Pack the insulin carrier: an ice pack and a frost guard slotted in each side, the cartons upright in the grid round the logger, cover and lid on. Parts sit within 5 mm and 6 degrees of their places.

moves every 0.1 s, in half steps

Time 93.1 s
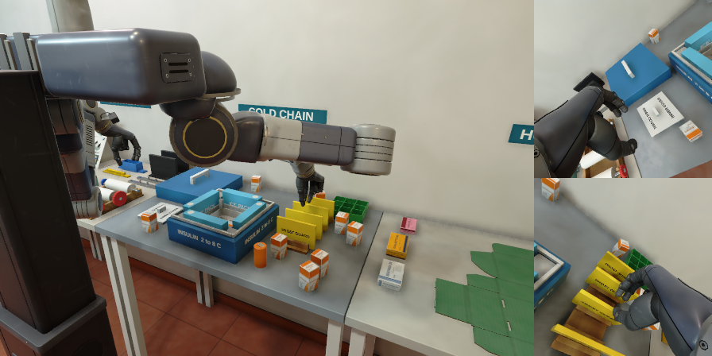C521 R532614482500600500547500588019t515530624i524564625m507565625r490540566l478539559e547542387 L376586509501600500454500411048t515485624i523422625m506422625r490460566l479461560e368599447

Ri500501500
hold
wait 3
R498510498500498500500
R496524497
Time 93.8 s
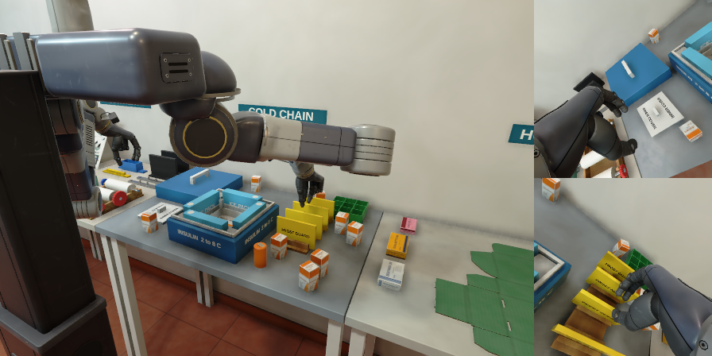C521 R532615482500600500547500588021t515529625i524565625m507565625r490540566l478539560e547543387 L376586509501600500454500411048t515485624i523422625m506422625r490460566l479461560e368599447

R498536500
R498540500t500504500i500496500m500496500
R498536498m500495500
R498528498t500502500i499500500m500499500
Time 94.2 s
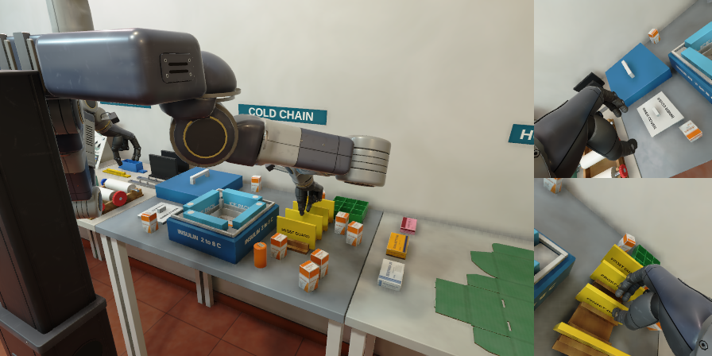C521 R531623483500600500546500589016t515532625i524562625m507562625r490540566l478539560e546548388 L376586509501600500454500411048t515485624i523422625m506422625r490460566l479461560e368599447

R498514498t500507498i499498499m500498499r500500499l501500499
R498504498t500501500i500498500m500499500r500500501l501500500
Rt500505498m500497499r500500499
Rt500500501m500498501r500500501
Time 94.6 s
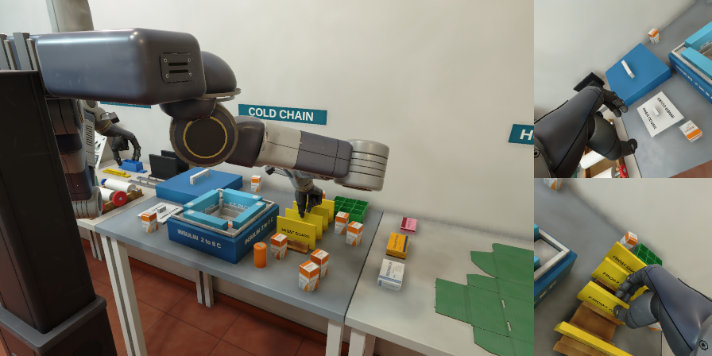C521 R531625483500600500546500589010t515535624i524561625m507560625r490540566l479539559e545550388 L376586509501600500454500411048t515485624i523422625m506422625r490460566l479461560e368599447

Rt500503500i500496500m500496500
Ri500495500m500496501
Rt500504500i500495500m500495500
Rt500499500m499500500
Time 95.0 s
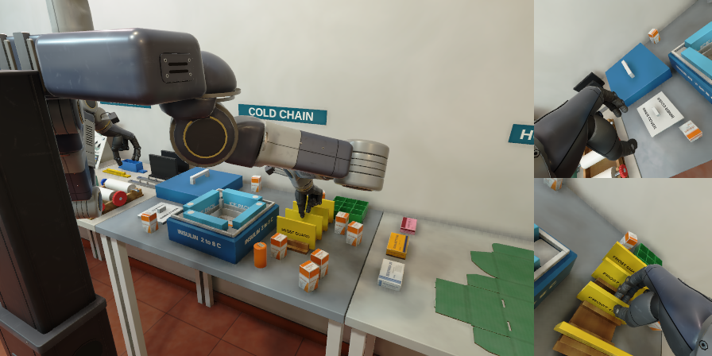C521 R531625483500600500546500589006t515536624i524557626m507557626r490540567l479539560e545550388 L376586509501600500454500411048t515485624i523422625m506422625r490460566l479461560e368599447

Rt500507498i499498499m499497498r500500499l500500499
Rt501515494i499495497m499494496r500500497l500500497
Rt502521492i498492496m500491495
Rt502519493r500500497l501500497
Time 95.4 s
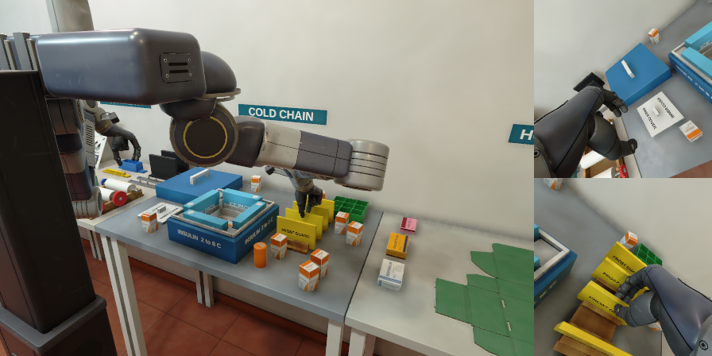C521 R531625483500600500546500589003t515538624i524556625m506556625r490540564l479539557e545550388 L376586509501600500454500411048t515485624i523422625m506422625r490460566l479461560e368599447

Ri498491497r500500497l501501497
Rm499491496r500500497
Rr500500497l500500498
Rr500500497l500500498
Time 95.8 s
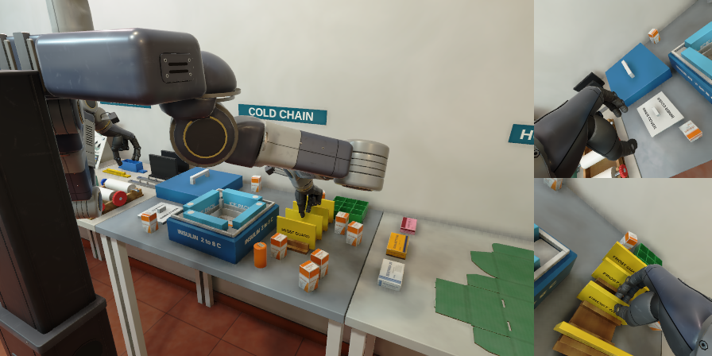C521 R531625483500600500546500589003t515538624i523556625m506556625r490540561l479540554e545550388 L376586509501600500454500411048t515485624i523422625m506422625r490460566l479461560e368599447

R498496498e501492504
R498482498r500501497l500501498e503484505
R498462500e506476503
R494438501e508464503
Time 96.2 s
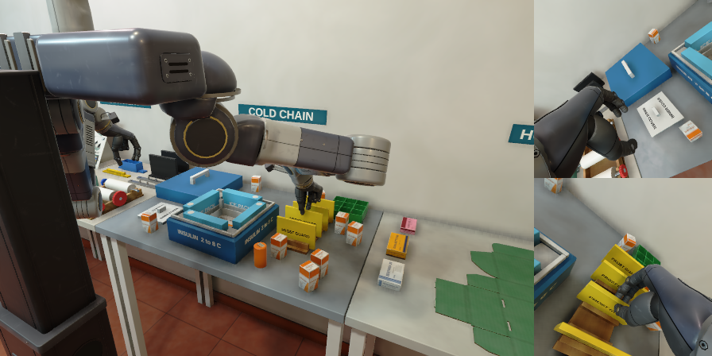C521 R531621483500600500546500589003t515538624i523556625m506556625r490541557l479541552e546547388 L376586509501600500454500411048t515485624i523422625m506422625r490460566l479461560e368599447

R485418504e507456507
R470408511r499501499l500501499e503454521
R455410517e499454530
R437424526e490464549
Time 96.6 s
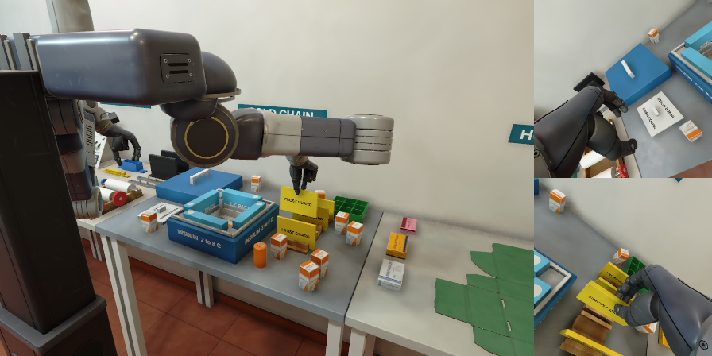C521 R525602485500600500546500589003t515538624i523556625m506556625r490541556l478541551e547537391 L376586509501600500454500411048t515485624i523422625m506422625r490460566l479461560e368599448

R424440532500502500500r500502499e481470566
R413460537e474482575
R406476539e464492581
R404488541500502500500e456502584
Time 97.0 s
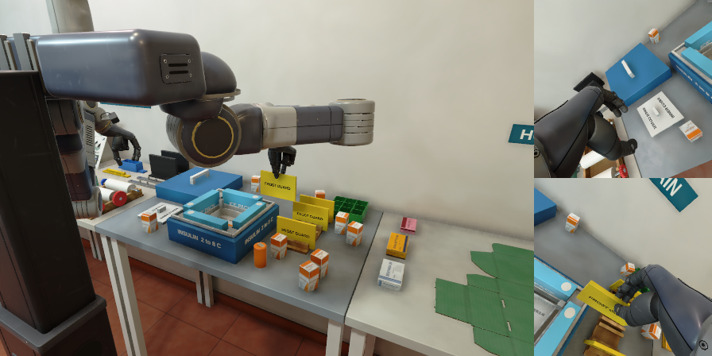C521 R507593494500600500547500588003t515538624i523556625m506556625r490543556l478542551e542532407 L376586509501600500454500411048t515485624i523422625m506422625r490460566l479461560e368599448

R404496539e450504581
R404500539e442506580
R406502539e439504573
R411506538502502500500e436506567
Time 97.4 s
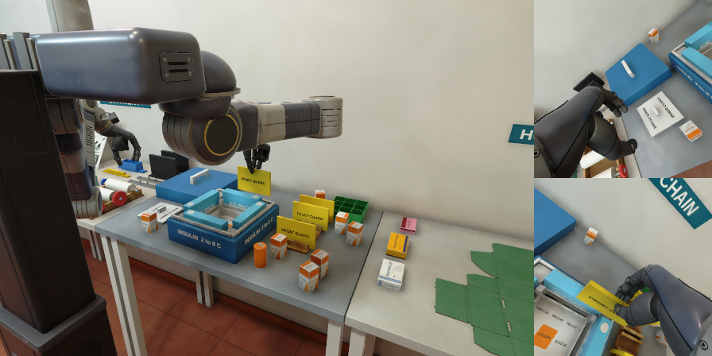C521 R486593503500600500548500588003t515538624i523556625m506556625r490543556l478542551e529533424 L376586509501600500454500411048t515485624i523422625m506422625r490460566l479461560e368599447

R420512532e438510557
R444520521e451514541
R470522511500500500500
R489514502
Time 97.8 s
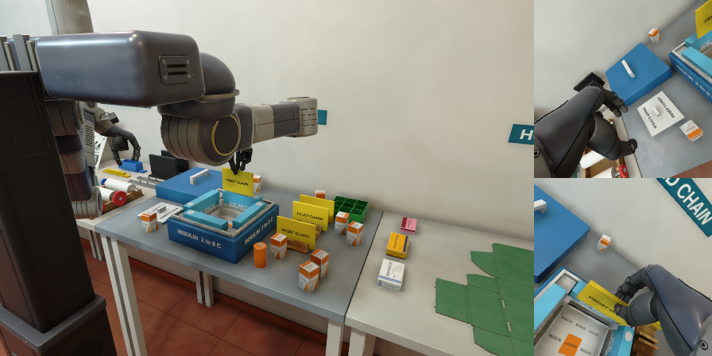C521 R473597509500600500549500587003t515538624i523556625m506556625r490543556l478542551e519535433 L376586510501600500454500411048t515485624i523422625m506422625r490460566l479461560e368599448

hold
hold
hold
hold
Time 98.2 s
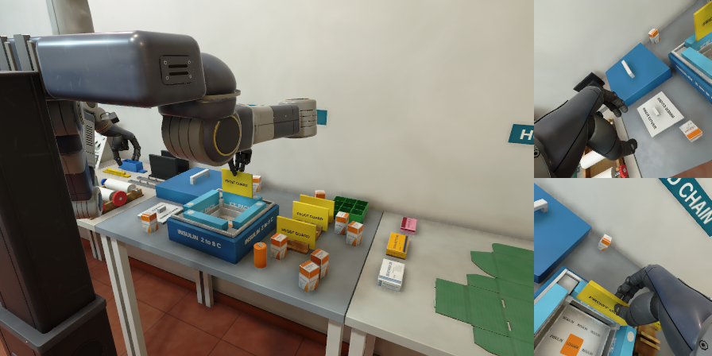C521 R472598509500600500549500587003t515538624i523556625m506556625r490543556l478542551e519536434 L376586509501600500454500411048t515485624i523422625m506422625r490460566l479461560e368599448

hold
hold
R503498496
hold
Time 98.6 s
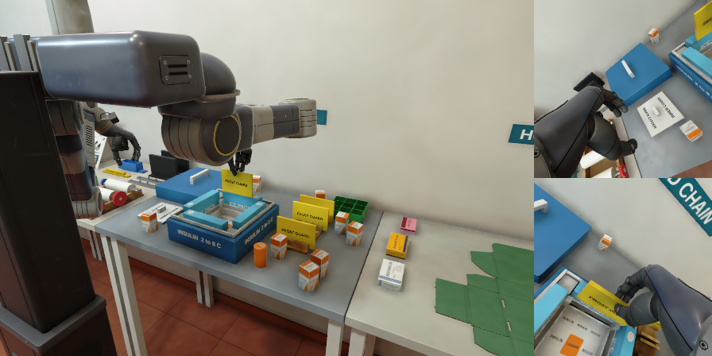C521 R473598509500600500549500587003t515538624i523556625m506556625r490543556l478542551e519536433 L376586509501600500454500411048t515485624i523422625m506422625r490460566l479461560e368599448

hold
hold
R503514492503498505500
R508528491509498510500
R508532491510498512500t501517493
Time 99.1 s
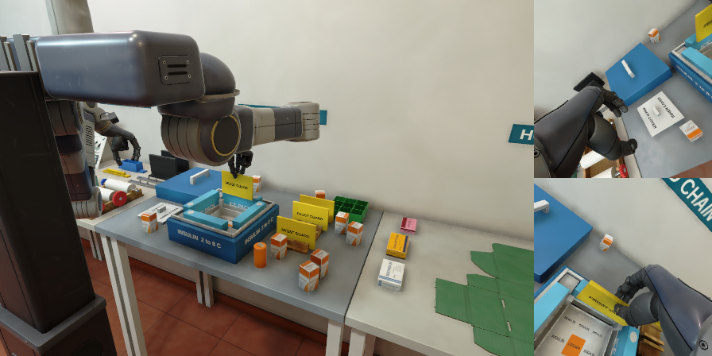C521 R473601509497600503548499588003t515538624i523556625m506556625r490543556l478542551e521539431 L376586510501600500454500411048t515485624i523422625m506422625r490460566l479461560e368599448

R506528491510498514500
R503526492
R501524494503500505500e503514492
R505516493e505504493
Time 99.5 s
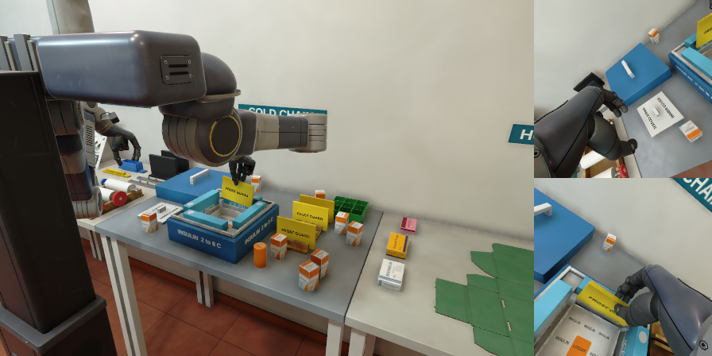C521 R474607508490599508547498588003t515538624i523556625m506556625r490543556l478542551e524543428 L376586509501600500454500411048t515485624i523422625m506422625r490460566l479461560e368599448

R510508491500500500500
R503508492499500496500
R496514497495500493500
R489522504492500489500
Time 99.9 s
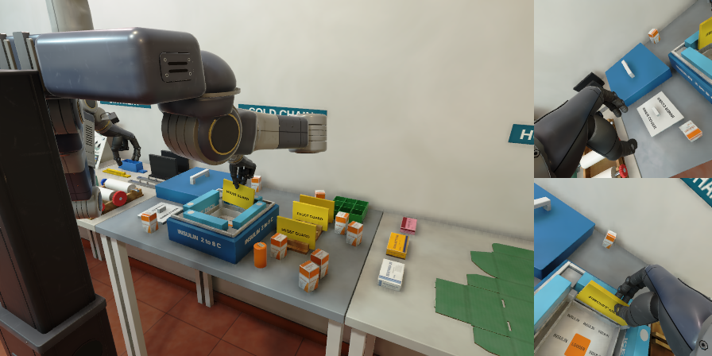C521 R474610507492600506547498588003t515538624i523556625m506556625r490543556l478542551e523544428 L376586509501600500454500411048t515485624i523422625m506422625r490460566l479461560e368599447

R485526508492500485500
R489518506496500489500
R499510506
R504508503
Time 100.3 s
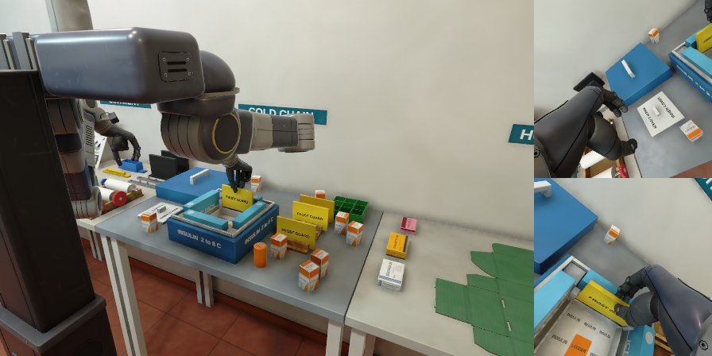C521 R472614509500600502547498588003t515538624i523556625m506556625r490543556l478542551e518545432 L376586510501600500454500411048t515485624i523422625m506422625r490460566l479461560e368599447

R503512496
R501514494
R501514496
R499508496
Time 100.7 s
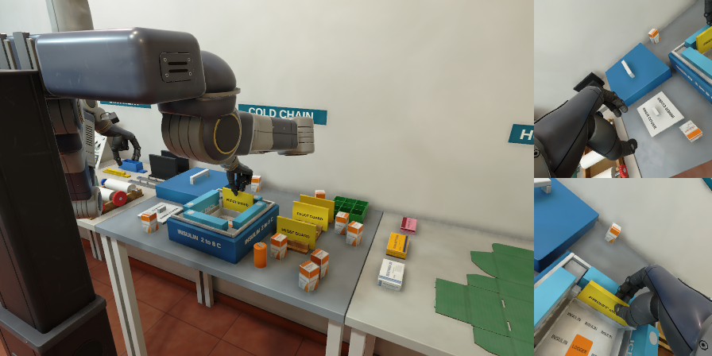C521 R473617509500600502547498588003t515538624i523556625m506556625r490543556l478542551e517547432 L376586509501600500454500411048t515485624i523422625m506422625r490460566l479461560e368599447

R499502496
hold
hold
R500502498t500509497i499495498m500496498
R500504498t500501500i500499500m500499500
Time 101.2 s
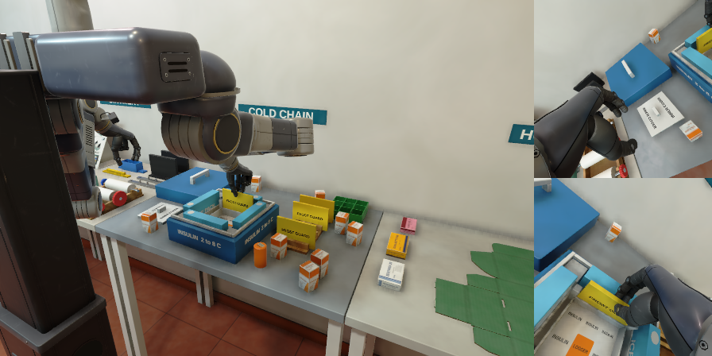C521 R473618509500600502547498588003t515538624i523557625m506556625r490543556l478542551e517547432 L376586509501600500454500411048t515485624i523422625m506422625r490460566l479461560e368599447

Rt500499500i500502500m500502500
R502496498t500498500i500503500m500503500
R509482497t500497500i500505500m500504500e506484501
R521470497t500494500i500507500m500506500r500499502l500499501
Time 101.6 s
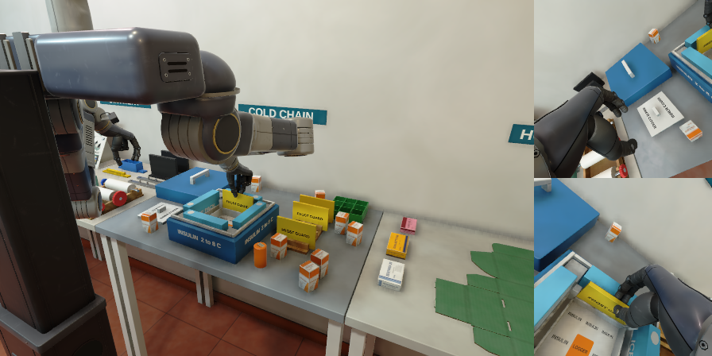C521 R473617509500600502547498588009t515535624i523559625m506559625r490543556l478542551e518546432 L376586509501600500454500411048t515485624i523422625m506422625r490460566l479461560e368599447

R549470498i500505500r500496503l501497503
R579476501r500499505l501498505
R599486502498500500500t500498500m500502500r500499504e547486461
R607494501m500501500r500501505l500500502e545486459
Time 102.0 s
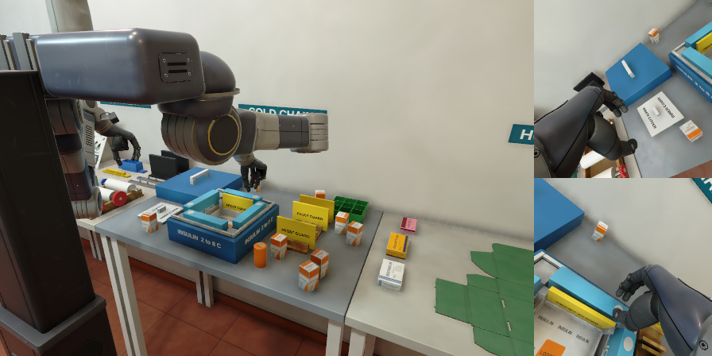C521 R488612509500600502547499588019t515530624i523564625m506564625r490541561l479539555e526543426 L376586509501600500454500411048t515485624i523422625m506422625r490460566l479461560e368599448

R609498502t500499500r500499505l500501503e542494456
R609498502t500499500e535496461
R609498502500500500500r500500502l500500503e530494462
R607498501r500500501e523498469
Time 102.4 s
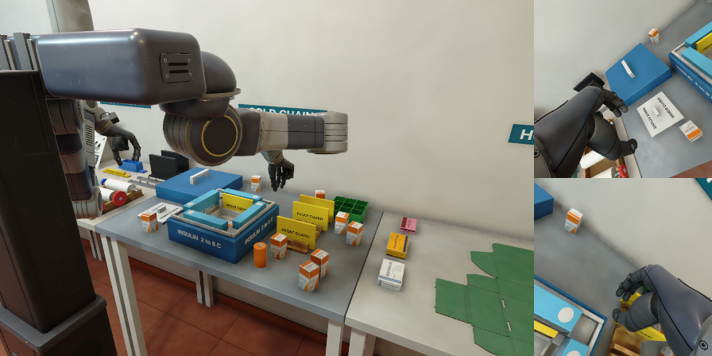C521 R513612510500600501547499588020t515529624i523564625m506565625r490540565l478540558e534541417 L376586509501600500454500411048t515485624i523422625m506422625r490460566l479461560e368599447

R607498501500500500500e518500475
R607500503t500499500i500501500m500501500e513502480
R603498503500500500500e508506487
R593500501e503510492
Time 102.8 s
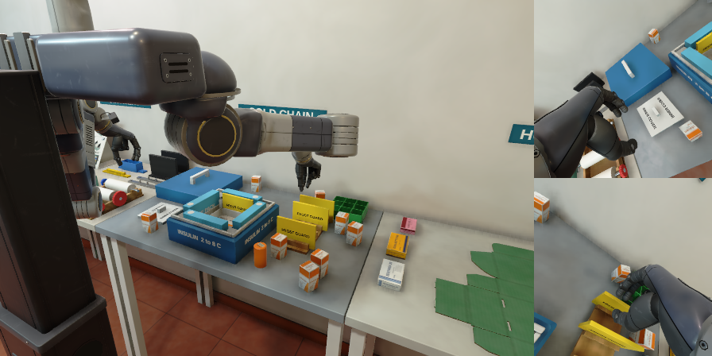C521 R536612511499600500547500588022t515528624i523565625m506565625r490540566l478539559e538541411 L376586509501600500454500411048t515485624i523422625m506422625r490460566l479461560e368599447

R569504499e500510498
R543508499e497508504
R518506499
R504500499
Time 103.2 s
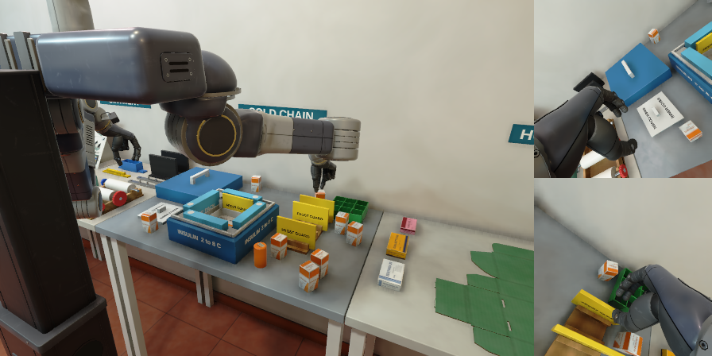C521 R547613511499600500547500588022t515528624i523565625m506566625r490540566l478539559e538543411 L376586509501600500454500411048t515485624i523422625m506422625r490460566l479461560e368599447

hold
hold
R498510498
R496524497498500500500
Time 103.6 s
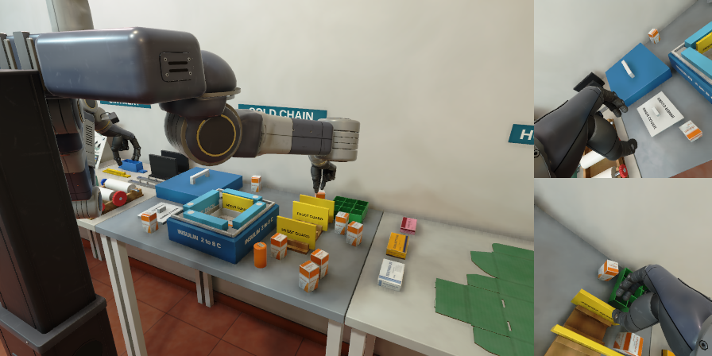C521 R547615511500600500547500588022t515528624i523565625m506566625r490540566l478539559e538543411 L376586509501600500454500411048t515485624i523422625m506422625r490460566l479461560e368599447

R496536497
R496540497500498498500t500504500i500497500m500496500
R496538497t500505500i500496500m500495500
R498528498i500496500
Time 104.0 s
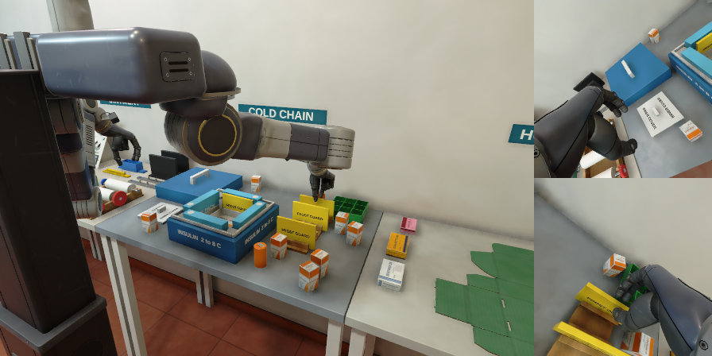C521 R547624511500600500546500589015t515532624i523562625m506562625r490540566l478539559e536548412 L376586509501600500454500411048t515485624i523422625m506422625r490460566l479461560e368599447

R500514498i500499499l501500500
Rt501509498i500496499m500496498r500500498l501500499
Rt500502499i500499500m500499499r499500500l501500500
Rt501506498i500497500m500497499r500500498l500500499
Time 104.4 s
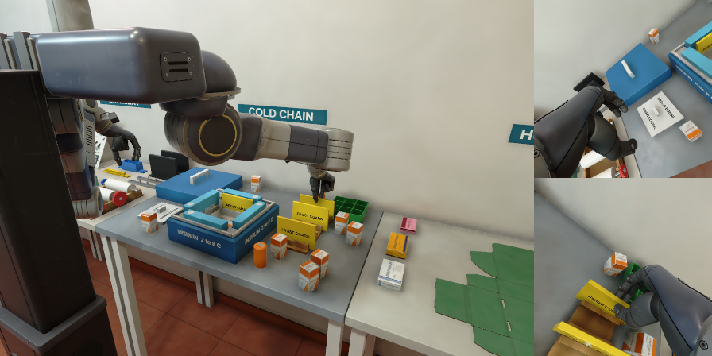C521 R547625511500600500546500589008t515537623i523560625m506559624r490540565l479539559e535549412 L376586509501600500454500411048t515485624i523422625m506422625r490460566l479461560e368599447

Rt500496501i500498501m500497501r500500501l500500501
Rt500495501i500497500
Ri500496501m500502501
Ri500495500
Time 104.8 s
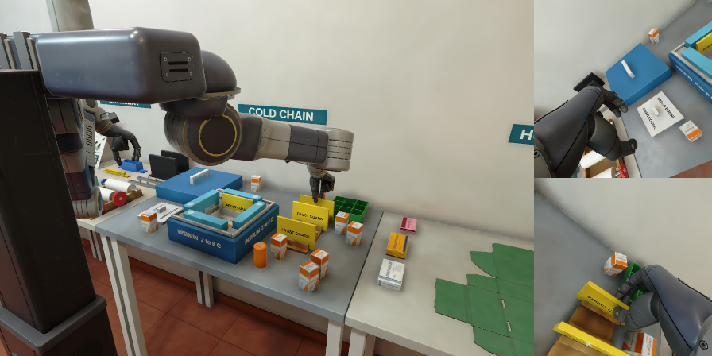C521 R547625511500600500546500589010t515532624i524556626m506558625r490540566l479539559e535549412 L376586509501600500454500411048t515485624i523422625m506422625r490460566l479461560e368599447

Ri500495500
Rt500503500i500498499m500497499
Rt501511498i499496498m500493498r500500498l500500498
Rt502518494i498493496m499490496r500500497
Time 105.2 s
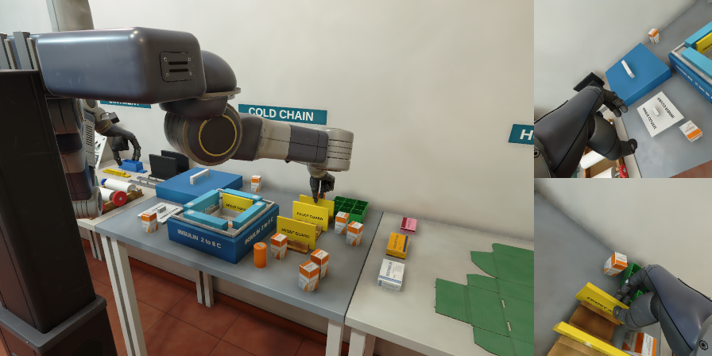C521 R547625511500600500546500589005t515535624i524554625m506555624r490540565l479539558e535549412 L376586509501600500454500411048t515485624i523422625m506422625r490460566l479461560e368599447

Rt502518493i498491496m499492496l501500497
Ri498489496m499492497r500500497
Ri498488496r500500497l501501498
Rl500500498
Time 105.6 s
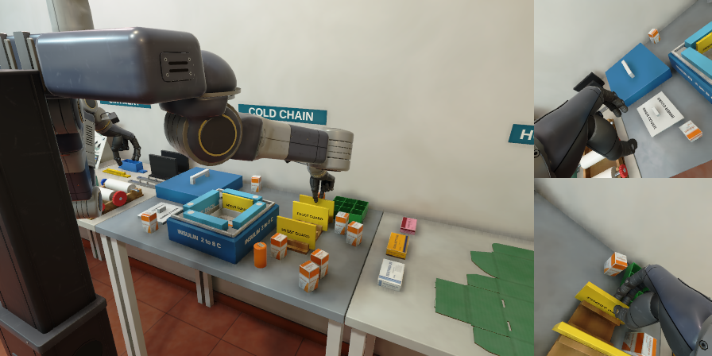C521 R547625511500600500546500589003t515535623i524553625m506554624r490540561l479540556e535549412 L376586509501600500454500411048t515485624i523422625m506422625r490460566l479461560e368599447

Rt501517494r500500497l500500498
hold
Ri497490496m500494497r500501497l500501498
hold
R497498495
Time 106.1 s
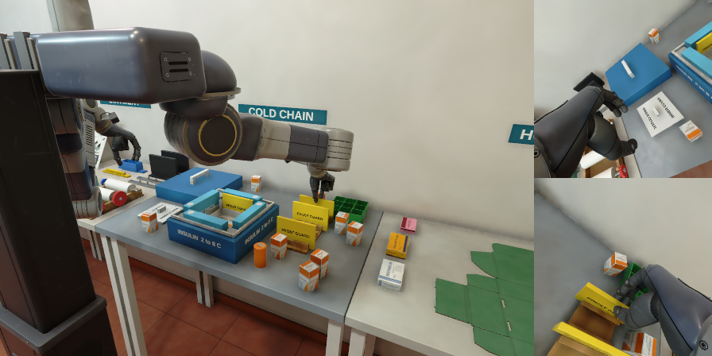C521 R547625511500600500546500589003t515535624i524553625m506553624r490541558l478541553e535549412 L376586509501600500454500411048t515485624i523422625m506422625r490460566l479461560e368599447

Rr500501498l500501498
R498498498
hold
Rr499502499
hold
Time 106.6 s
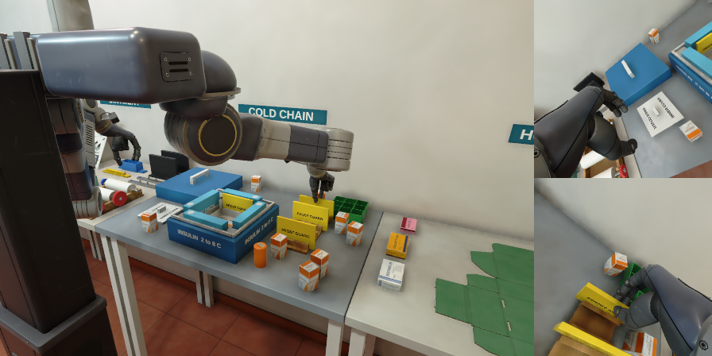C521 R547625511500600500546500589003t515535624i524553625m506553624r490542556l478542551e535549412 L376586509501600500454500411048t515485624i523422625m506422625r490460566l479461560e368599447

R499490496
R499474496
R494450497500498500500e511470498
R488426496500496500500e515458494
